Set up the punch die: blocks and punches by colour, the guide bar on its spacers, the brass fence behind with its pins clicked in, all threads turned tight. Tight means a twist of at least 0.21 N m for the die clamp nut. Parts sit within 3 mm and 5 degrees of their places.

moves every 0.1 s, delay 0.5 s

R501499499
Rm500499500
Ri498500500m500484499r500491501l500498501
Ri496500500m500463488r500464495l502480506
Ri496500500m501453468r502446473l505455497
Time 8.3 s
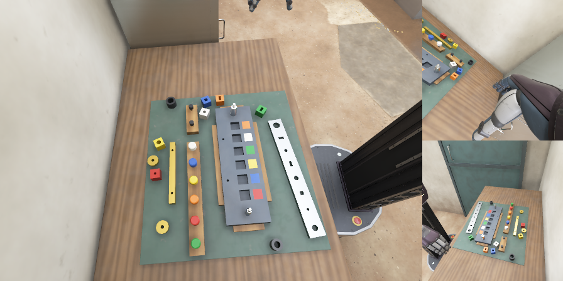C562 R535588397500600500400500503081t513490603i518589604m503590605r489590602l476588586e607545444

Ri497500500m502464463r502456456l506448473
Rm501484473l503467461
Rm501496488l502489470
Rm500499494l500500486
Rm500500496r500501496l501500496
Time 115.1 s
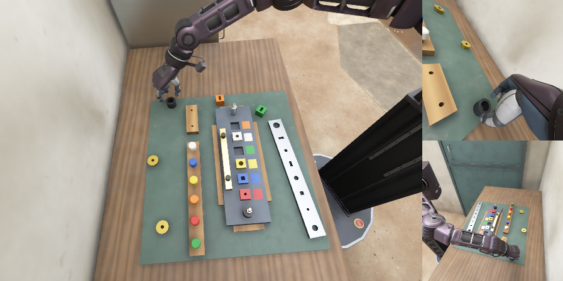C562 R460636362499600500415500448023t512514605i512564606m506536563r492534555l482533550e540569388

Rt500506500i500493500
hold
Rt500506500i500493500
Rt500505500i500494500
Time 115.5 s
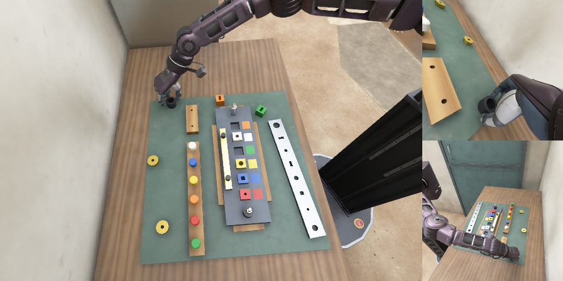C562 R460641362500600500415500448023t512514605i512564606m506536563r492534555l482533550e540572386

Rt500504499i501493498
Rt501509498i502489497m500500498r500500499l501500498
Rt501513497i502486496m500500497r500500497
R501497499t501514497i502488497
R502493499i502487496m500500497l500500498
R504485499t501514496r499500498l500500498
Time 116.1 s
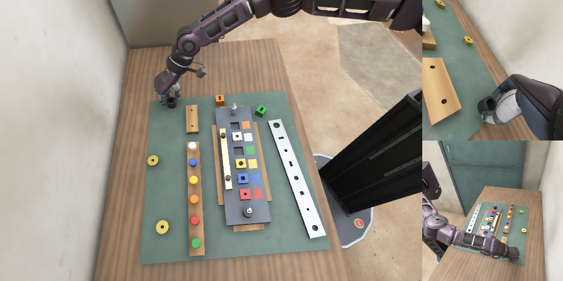C562 R460641362500600500415500448016t512519605i512558606m506536563r492534555l482533550e540572386

R508477498m500500497r499500498
R517469496500500499500t501513497r500500498l500500498
R527465493500499499500e514471527
R538466491m500500497r500501498l500501498
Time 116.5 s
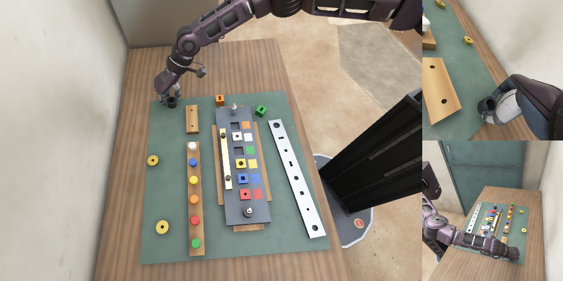C562 R460641362500600500415500448015t512519605i512556606m506536560r492534553l483533548e540572386

R546470488500498500500
R552477487
R555484486500498500500i502487497m500501498r500501498l500501498
R556490486
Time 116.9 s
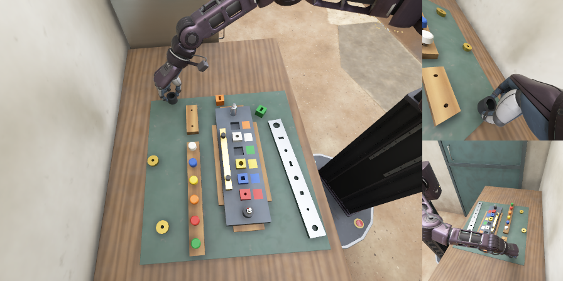C562 R463633361500600500415500448015t512519604i513556605m506537557r492534551l482533546e542566391

R554495486500498499500
R549500487
R543503489
R531505492
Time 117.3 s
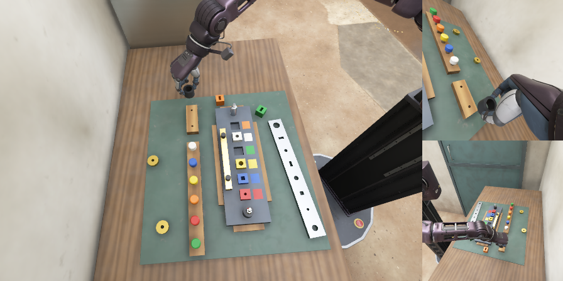C562 R479621356500600500416500446015t512519604i513556605m506537554r492535549l482534544e552558404

R521506494500499499500
R511505496
Rt502514497
hold
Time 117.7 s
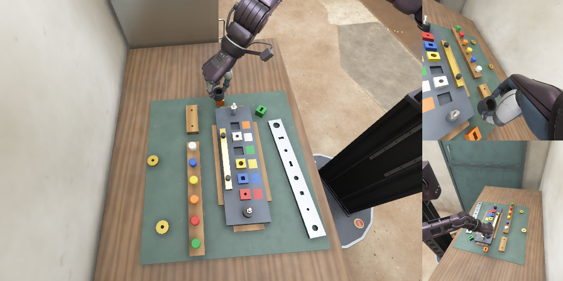C562 R501619350499600500417500445015t512519604i513556606m506538553r492536547l482535543e563560413

hold
R500502499499500501500
R500505499
R500508499500500501500
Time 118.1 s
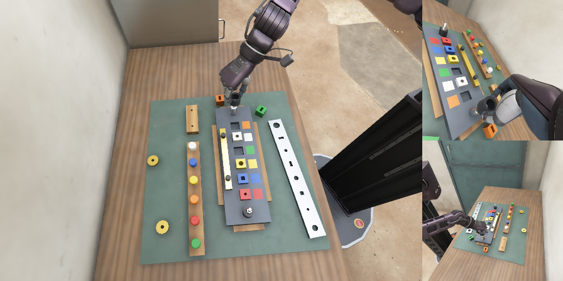C562 R510621348500600500417500444015t512519604i513556606m506538553r492536547l482535543e566562415

R500508499
R500509499
R501510499
R501512500
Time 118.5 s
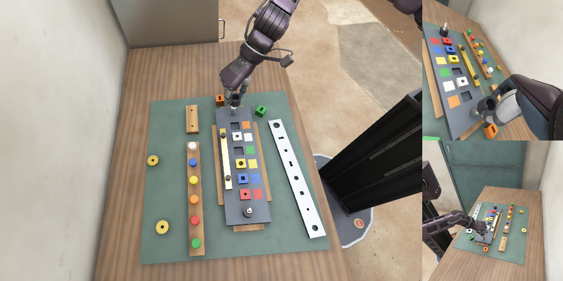C562 R510621348500600500417500444015t513519605i513557606m506538553r492536547l482535543e566562415

R501513499
R500514499
R501515499
R501513500
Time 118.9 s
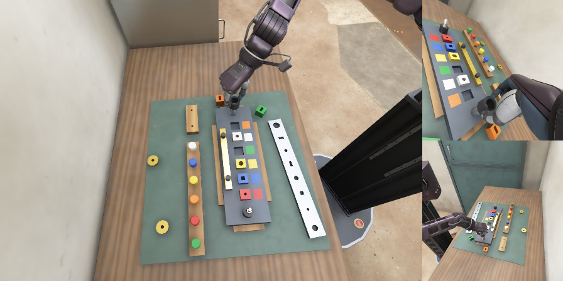C562 R510625348499600500417499444015t513519605i513557606m506538553r492536547l482535543e566562415

R501511499
R501506499
hold
hold
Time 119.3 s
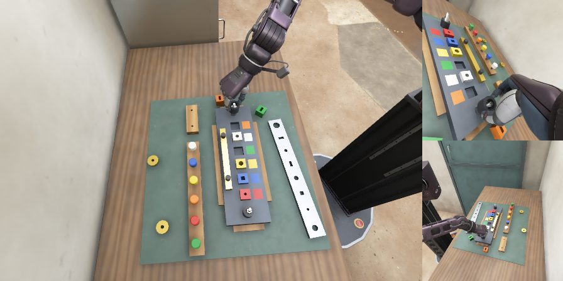C562 R510630348499600500417499444015t513519605i513557606m506538553r492536547l482535543e564562414

Rt500510498i501490497
Rt500503499i500497499
Rt500499500i500501500
Rt500497500i500503500
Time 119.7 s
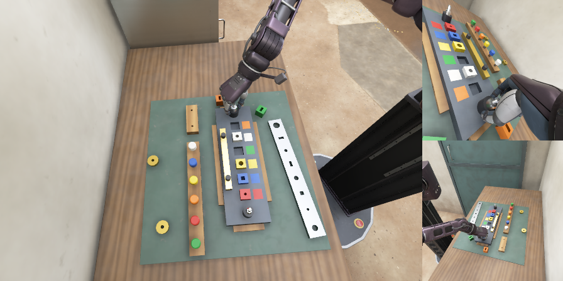C562 R510635348499600500417499444015t513519605i513557606m506538553r492536547l482535543e563563413

hold
hold
R500500499t500501500
hold
R500499499i500502500m500499503r500499502l500500501
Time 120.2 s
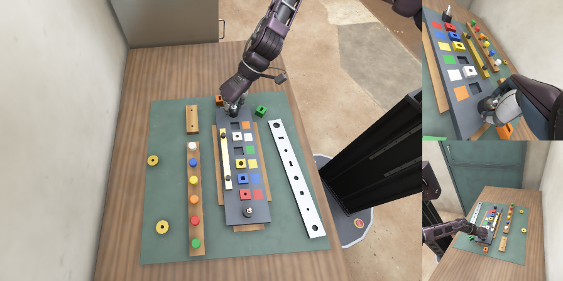C562 R510635348499600500417499444017t513518604i512558606m506538553r492536547l482535543e563563413

R501497499m500499504
R501494499r500499502
R501490499m500500501l500500501
R500486499r500500501
R501480499m500500501r500500501l500500501
R501474499i500499500m500500503r500500503l501498503
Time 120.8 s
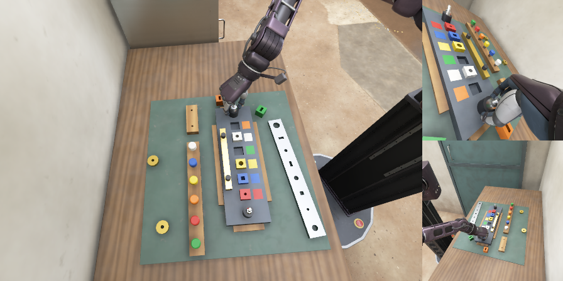C562 R510635348499600500417499444019t513517605i512560606m506537553r492535547l482535543e563563413

R501471499m499500505r500500503
R501473499r500500503l500500503
R501483499t499501500i500499500m500500503r500500503l500500502
Rm500500502r500500502
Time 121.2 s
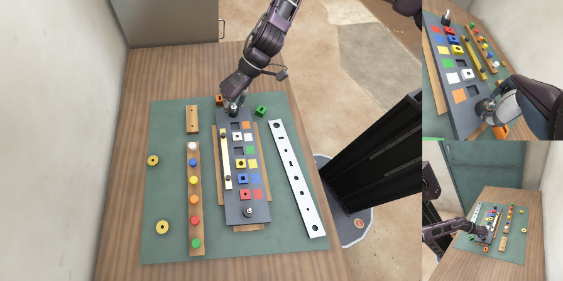C562 R510631348499600500417499444019t513518605i512562606m506537556r492534549l481535544e564563413

Rr500500502l500500501
Rl500500501
hold
Rl501499501
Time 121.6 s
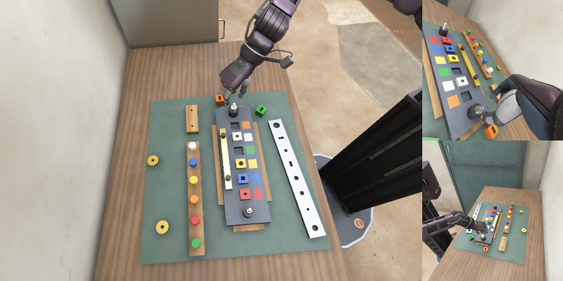C562 R510620348499600500417499444019t513518605i512561606m505536560r492534552l482533547e567562415

hold
R500500499
hold
R500500499
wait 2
B497497500
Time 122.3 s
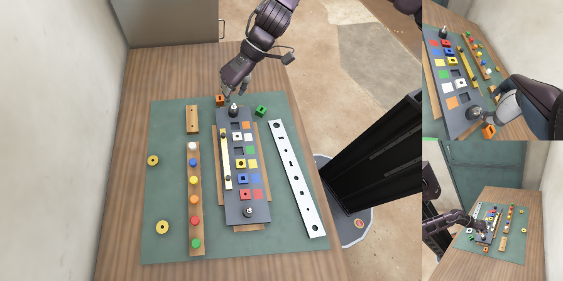C562 R510619348499600500417499444018t512518605i513561606m505536562r492534555l482533550e567562416

B489490500
B478480499
B468470499
R503498504499500501500 B462464499
B458460499
B459461498
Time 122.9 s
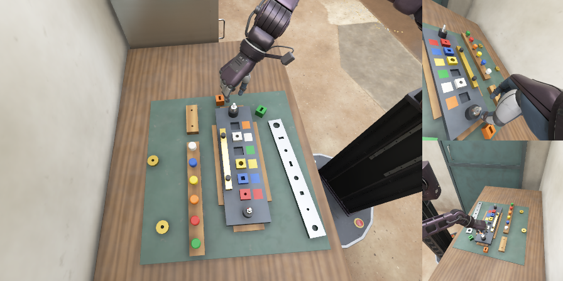C562 R510619348499600500417499444018t512518605i513561606m505536562r492534555l482533550e567562416

B463465499
R501500497 B471472499
B480481500
B491492500
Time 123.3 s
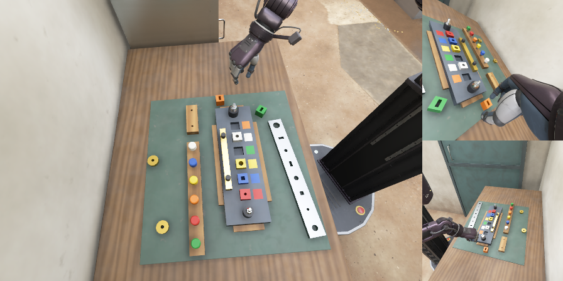C562 R518619367499600499417498444018t512518605i513561606m505536562r492534555l482533550e574562432

hold
hold
R501499493500499500500t500499500i500501500 B499499500
R503498490500498500500
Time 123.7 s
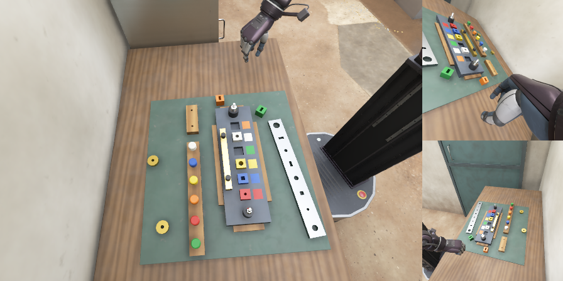C562 R526619387498600499417498444018t512518605i513561606m505536562r492534555l482533550e583562452

R506498480500495500500
R507499467500493500500
R508503454500490499500
R509507449501488499500
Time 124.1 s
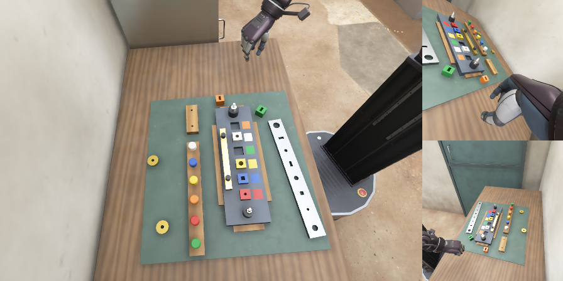C562 R526619387499600500417499444018t512518605i513561606m505536562r492534555l482533550e584562455

R510514448501486500500
R510520452500486500500e469500464
R509526460500487499500i500499500e474503467
R506528471500490500500
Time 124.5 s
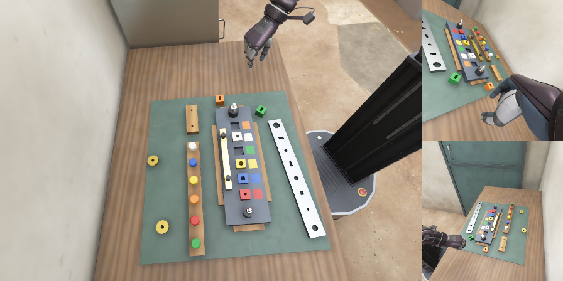C562 R528618378499600499422499438019t512518605i513562606m505536562r492534555l482533550e578560452

R504526483500493500500
R503520492500496500500
R502511497500498500500
R501504499
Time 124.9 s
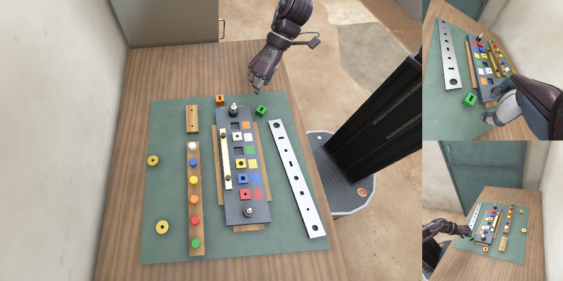C562 R531625357500600500435500424019t512518605i513562606m505536562r492534555l482533550e564559439

hold
hold
hold
R502502500499500500500
